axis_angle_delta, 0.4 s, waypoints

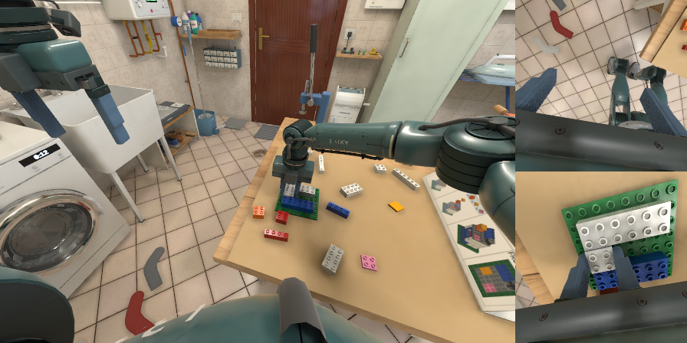R 531 -19 42, 0 0 -100, -13 -99 0, 30. L 333 328 336, 0 0 -100, 0 -100 0, 110. Base. Camera 112 14 489, 74 12 -66, 16 -99 0

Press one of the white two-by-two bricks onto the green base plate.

right position: 0.0 0.0 -1.7; gripper: 0.0
left position: 0.0 0.0 0.0
base: 0.0 0.0 0.0
